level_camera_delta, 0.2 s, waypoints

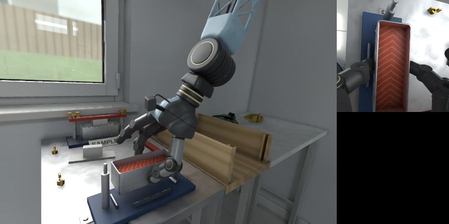R -39 211 371, -48 88 -6, -57 -26 78, 51, tips 0 -42 175, 30 96 175, 0 32 177, -30 101 173. Camera 1147, 2 21 98, 100 -7 0

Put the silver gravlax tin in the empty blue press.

R504499495499500500486t500529492i500499501m500460484r500496502
